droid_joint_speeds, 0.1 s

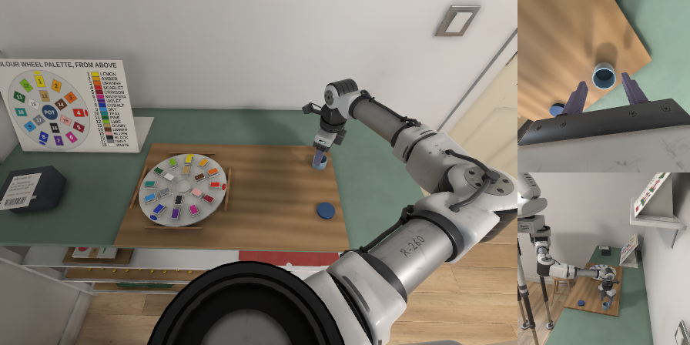R joints 72 90 -100 87 91 -79 -37, 736 -272 72, 0 0 -100, 79 -62 0, 62. Torso joints 685. Base. Head -7 53. Camera 243 -9 668, 60 -7 -80, -12 -99 0

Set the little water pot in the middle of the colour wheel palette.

[-0.03, -0.10, -0.06, -0.08, -0.08, 0.06, -0.03, 0.44, -0.001, 0.000, 0.000, 0.00, 0.00, 0.00]
